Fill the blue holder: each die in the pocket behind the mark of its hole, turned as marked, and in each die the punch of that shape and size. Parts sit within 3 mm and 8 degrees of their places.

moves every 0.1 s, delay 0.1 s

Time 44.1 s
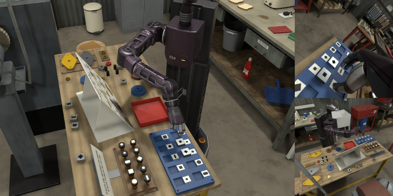C541 R533729464499600498536499407042t512512605i520566605m505566605r492533553l482533548e474674530

R475450508501496500500l500500501e480473516
R475450509501495500500e482472517
R475450509501495500500r500501501
R475449508500495500500
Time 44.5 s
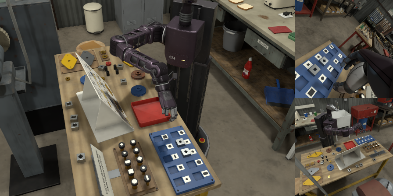C541 R522706467499600499542499409041t513513605i520566605m505566605r492533555l482533550e466664536

R475450508500496500500
R475450508500496501500
R476452508501496501500
R478454508500496500500
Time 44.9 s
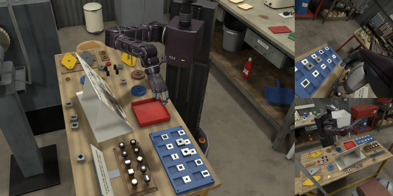C541 R511686470499600498548499412041t513513605i520566605m505566605r492534555l482533550e461656543

R480460507500497500500e497484510
R483466506500498500500e499484509
R488474505e501484507
R492480503500499500500e502485506
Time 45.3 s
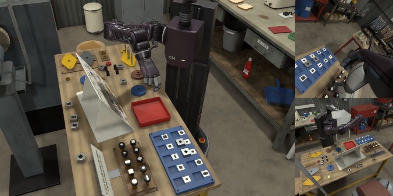C541 R504673473499600498551499414041t513513605i520566605m505566605r492534555l482533550e459650547

R496489502
hold
hold
hold
hold
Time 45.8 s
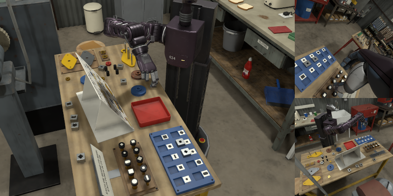C541 R501668473500600498552499414041t513513605i520566605m505566605r492534555l482533550e459646549

hold
R503499500
hold
R503499501
hold
R502500501
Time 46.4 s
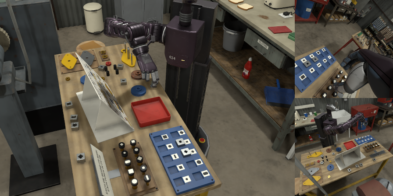C541 R502668473500600498552499414041t513513605i520566605m505566605r492534555l482533550e460646549

hold
B501498496
B505491485
B509482469
R497500501500500500500 B513474453
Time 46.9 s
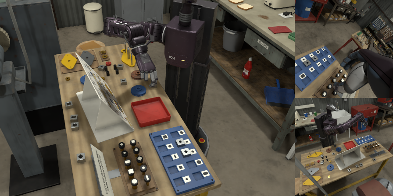C541 R499668474499600498550499413041t513513605i520566605m505566605r492534555l482533550e457646550

B516467442
B519462434
B519461432
B518463434
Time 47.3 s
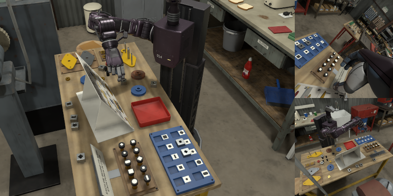C541 R469668483499600499538499407041t513513605i520566605m505566605r492534555l482533550e435646567

B517466439
B514472450
B510479464
B506489480
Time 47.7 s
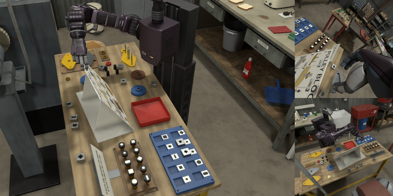C541 R427668504499600499518499402041t513513605i520566605m505566605r492534555l482533550e415646589

hold
hold
hold
hold
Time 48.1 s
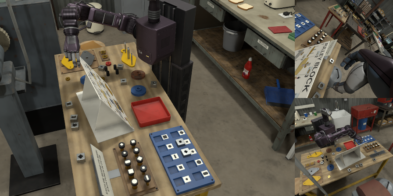C541 R422668508499600499514499401041t513513605i520566605m505566605r492534555l482533550e412646594

hold
R496508504
R492517508500499499500
R485528513501498498500
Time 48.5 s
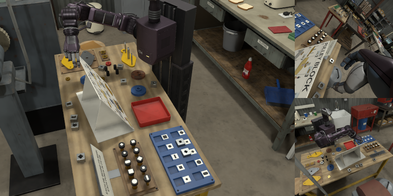C541 R421669508499600499514499401041t513513605i520566605m505566605r492534555l482533550e412647594

R479534517501497497500
R476540519501496497500
R474543521501496497500
R474544521501496496500e488529521
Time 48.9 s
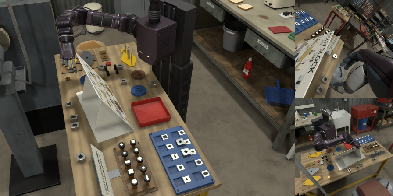C541 R413682515502600500518499402041t513513605i520566605m505566605r492534555l482533550e406656601

R474544521501495496500e491527520
R474544521501495496500e493526518
R473545521501495496500
R474545521502496496500
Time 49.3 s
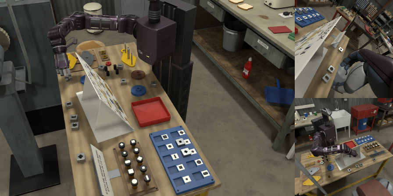C541 R402699523508600501524499403041t513513605i520566605m505566605r492534555l482533550e402667609

R477546519502496496500
R482549515502496496500
R488552510501496496500
R493552505501496497500
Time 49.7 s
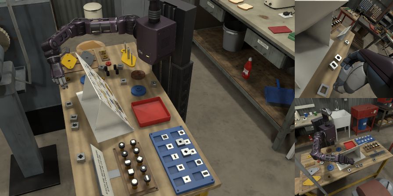C541 R393718530514599504530499404041t513513605i520566605m505566605r492534555l482533550e401678612

R498547501501496498500e504522493
R501540500e502517490
R501533500501498499500
R501523500
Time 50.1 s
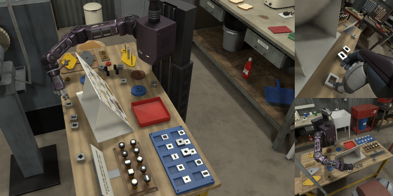C541 R391737532517598506534499406041t513513605i520566605m505566605r492534555l482533550e402688609

R501515500
R502507500
hold
R501500500
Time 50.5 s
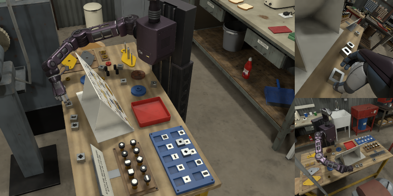C541 R391744532518598506535500406041t513513605i520566605m505566605r492534555l482533550e403692608

hold
hold
R502502498500498500500t500498500i500502500m500502500
R503505497500495500500
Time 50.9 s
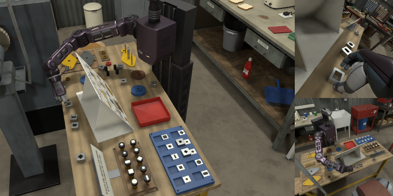C541 R391744532518598506535500406041t513513605i520566605m505566605r492534555l482533550e403692608

R503508497500493500500
R502509498500493501500
R502510499
R502510500
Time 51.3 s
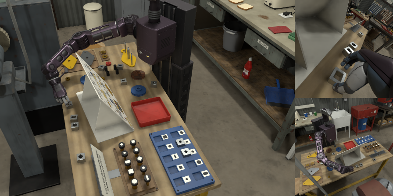C541 R391747531517598508543500410044t512511605i520568605m505568605r492534555l482533550e404694604

R502507500
R501502500501500500500
hold
hold
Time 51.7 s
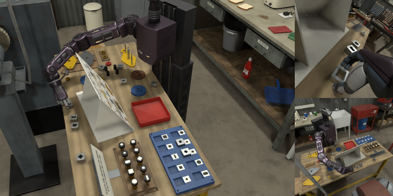C541 R391750531517598508544500410045t512511605i520568605m505568605r492534555l482533550e405695603

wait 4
R500499500
hold
hold
hold
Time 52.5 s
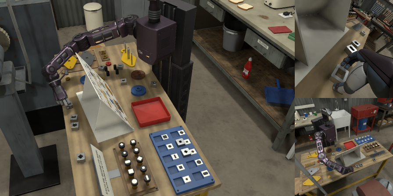C541 R391750531517598509544500410045t512511605i520568605m505568605r492534555l482533550e405695602

Rt500505500i500495500m500495500
hold
Rt500505500i500495500m500495500
Rt500505500i500495500m500495500
Rt500504500i500495500m500495500
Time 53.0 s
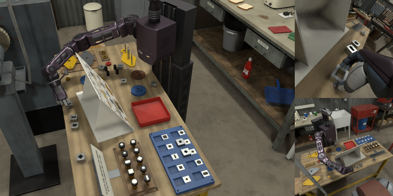C541 R391750531517598509544500410035t513516605i520563605m505563605r492534555l482533550e405695602

Rt500499500i500499500m500499500
Rt501509498i499496499m500496498r500500499l500500499
Rt502519495i499493498m500493497r500500497l500500498
Rt502525493i499489497m500489496
Rl501500498
Ri499487497m499488496r500500498l501501498
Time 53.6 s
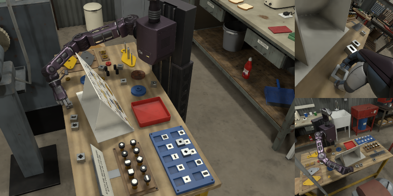C541 R391750531517598509544500410031t513518604i520561605m505561605r492534553l482533548e405695602

Rt502523493r500500498
Rr500500498l500500498
hold
R502495500r500500498l500500498
R502486500
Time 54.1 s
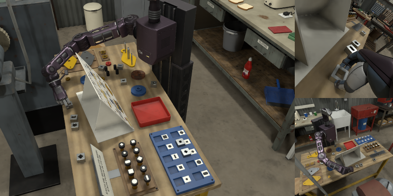C541 R391750531517598509544500410031t513518604i520561605m505561605r492534551l483533546e405695602

R502474499
R504462497r499501498l500501499
R509454492e496476502
R514449487e497472498
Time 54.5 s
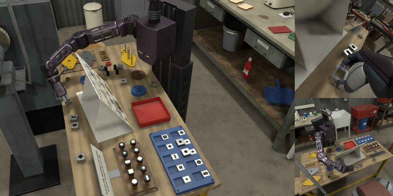C541 R392742531517598509544500410031t513518604i520561605m505561605r492534549l482534544e403691604

R519449481e499473490
R523452476r500501499l500501499e502476485
R526454473e504477481
R528455472e506478478
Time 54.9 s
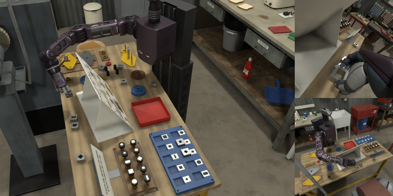C541 R397725525517598509544501410031t513518604i520561605m505561605r491535548l482534544e403681601

R528455472e508475476
R528456472499500500500e510470475
R528457472e513470474
R529456473e516470475
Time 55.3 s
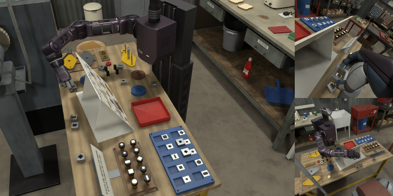C541 R408705513517598509544500410031t513518604i520561605m505561605r492535547l482535543e406671592

R531456473e519469473
R532457473e522470473
R534459474e524473473
R536462476e525478475
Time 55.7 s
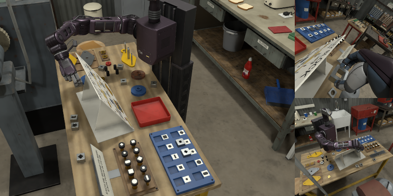C541 R420689502517598509544500410031t513518604i520561605m505561605r492535547l482535543e413659582

R538469480e522482480
R538478486e516486487
R538487492e509489494
R537496497e503494500
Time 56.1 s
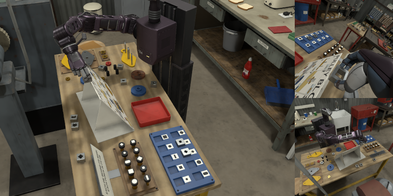C541 R434676494517598509544500410031t513518604i520561605m505561605r492535547l482535543e422651574

R532503499e500497502
R523508500e498501502
R514508500e498502502
Re499501501
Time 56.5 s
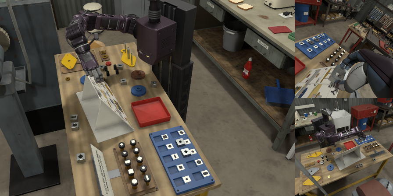C541 R446677493517598508544500410031t513518604i520561605m505561605r492535547l482535543e423649574

hold
R501499501
hold
hold
B497505499
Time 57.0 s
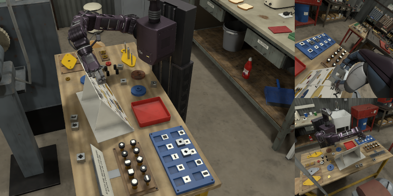C541 R447678493517598508544500410031t513518604i520561605m505561605r492535547l482535543e422650574

B493514496
B487524494
B482533492
B478540490
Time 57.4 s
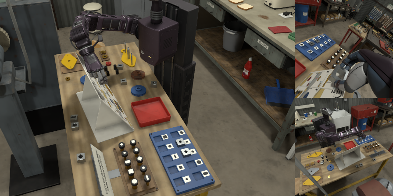C541 R451678492518598508543500410031t513518604i520561605m505561605r492535547l482535543e428650573

B475547487
B472553486
B470557485
B469558485
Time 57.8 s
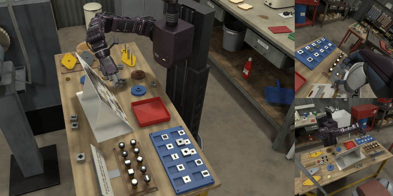C541 R469678487518598507540500408031t513518604i520561605m505561605r492535547l482535543e448650568

B468559485
B469557485
B471554486
B474550487
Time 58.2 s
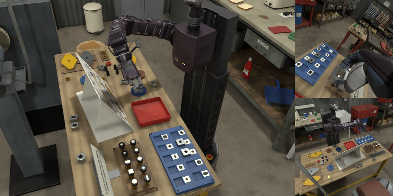C541 R491678479518598507536500407031t513518604i520561605m505561605r492535547l482535543e473650561

B477544489
B480536491
B485527493
B490518495
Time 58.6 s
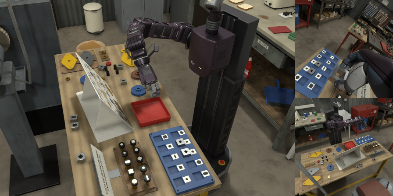C541 R508678471518598506532500405031t513518604i520561605m505561605r492535547l482535543e492650555

B496508498
hold
hold
hold
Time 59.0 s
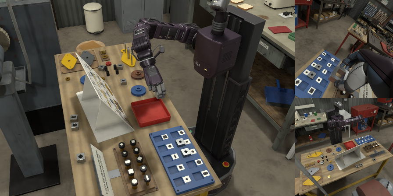C541 R511678470518598506532500405031t513518604i520561605m505561605r492535547l482535543e497650553

hold
hold
Rt501523493m501489497r500501500
hold
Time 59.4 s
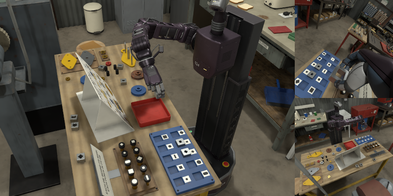C541 R511678470518598506532500405031t513518604i520561605m505561605r492535547l482535543e497650553

hold
hold
R502509500
R502521501499500501500
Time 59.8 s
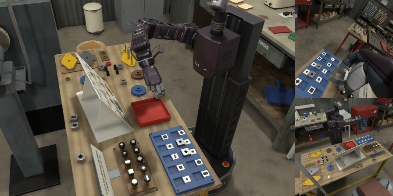C541 R511678470518598506532500405031t511518604i520561605m506561605r492536547l482535543e497650553

R502535501498500501500
R502543501498500501500
R502550501497500501500t504523493m499488496e489521506
R503553501497500502500
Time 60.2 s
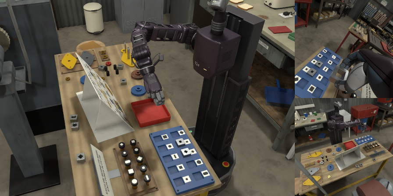C541 R511690470517598504531499405031t511518604i520561605m506561605r492536547l482535543e493656556

R503555501497500502500
R503555501497499502500
R503555501496499502500
R503554501496500502500e496528501
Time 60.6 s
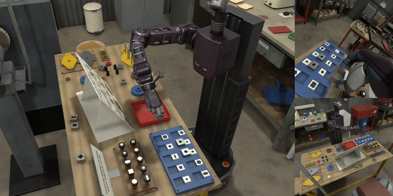C541 R511712470515599500532496405031t512518604i520561605m506561605r492536547l482535543e490666557

R503552501497500501500e498526501
R503547501498500501500
R502540501498500501500
R502533500
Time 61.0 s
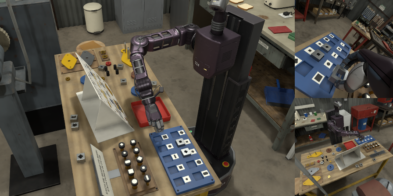C541 R512733470513599496532492406031t512518604i520561605m506561605r492536547l482535543e489677558

R501523500499500501500
R501515500
hold
R501502500t504524493m499488496
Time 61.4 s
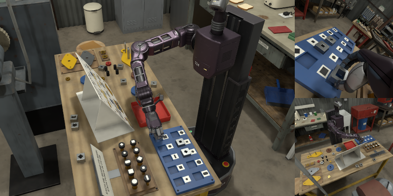C541 R512743470512599495532491406031t512518604i520561605m506561605r492536547l482535543e489684557

R501499500
hold
hold
R501499500
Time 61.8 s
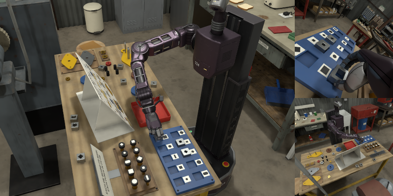C541 R512744471512599495532491406031t514518604i520561605m506561605r492536547l482535543e489684557

R501500499500499501500
R501501499
R501503499
R502503501
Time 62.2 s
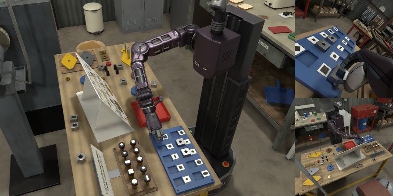C541 R512745470512599495533491406031t514518604i520561605m506561605r492536547l482535543e490685557

R502502502501500499500
R501501502504500498500
R500503499509500495500
R500504497510500495500
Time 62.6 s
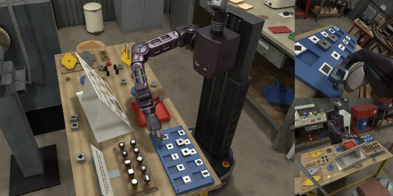C541 R512746471513599498533493406031t513518604i520561605m506561605r492536547l482535543e490686557

R501505498507500497500
R501504499
R501504500
hold
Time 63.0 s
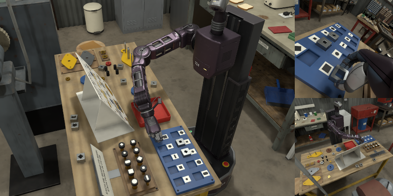C541 R512748470517598506533500406031t513518604i520561605m506561605r492536547l482535543e492688553

R501501500
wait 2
Rt502518495i499491498m499491497
Rt501506499i500497499m500497499
Rt500499500i500501500m500501500
Rt500497500i500503500m500503500
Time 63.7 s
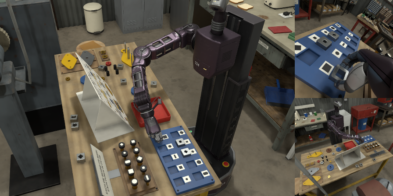C541 R512748470517598506533500406032t513517604i520562605m506562605r492536547l482535543e493688553

Rt500495500i500505500m500505500
Rt500493500i500508500m500507500r500498502l500498502
Rt500495500i500504500m500504500r500497503l500499502
Rr500498505l501498505
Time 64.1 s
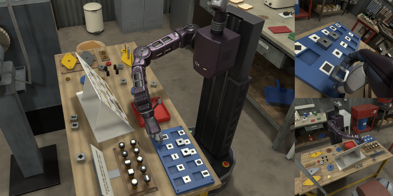C541 R512748470517598506533500406044t512511604i520568605m506568605r492535548l482534544e493688553

Rl500499503
Rl501498503
R501498500r500500502l500499502
R501490501t500501500e498491500
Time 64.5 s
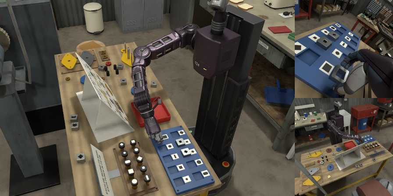C541 R512748470517598506533500406046t512510604i520568605m506568605r492534552l482532548e493688553

R500481503r500500502e495484505
R497474512r500500502l500501501e490480514
R492473522500501501500e486477524
R486479535499502502500
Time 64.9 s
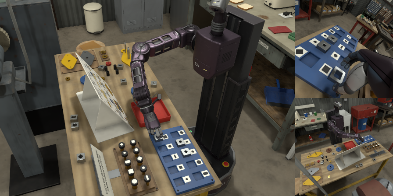C541 R511743472517598506533500406045t512511604i520568605m506568605r492533554l482532549e491683555

R482488545499502502500
R480495552500502502500
R479498554500503502500
R479500554500503502500
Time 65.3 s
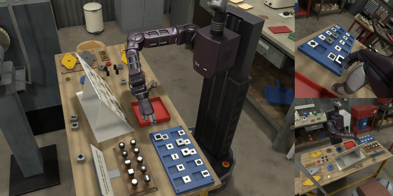C541 R503737491514599504530500405045t512511604i520568605m506568605r492533555l482533550e483677572

R479500554500503502500e495493554
R479500554500503502500e498495555
R479500555500503502500
R479501555500503502500
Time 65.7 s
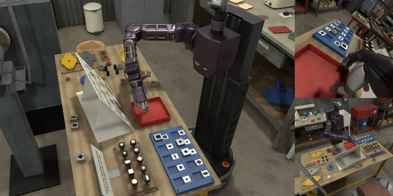C541 R494736512511599502525499403045t512511604i520568605m506568605r492533555l482533550e480675594

R479501555500503503500
R479500554500503503500e513500553
R480500554500503503500e516500550
R480500554500503502500
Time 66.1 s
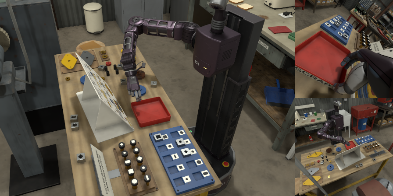C541 R485737533507600501521499402045t512511604i520568605m506568605r492533555l482533550e484676616

R479500554501503502500
R479499554501503502500
R478499553500503503500
R478500554500503503500
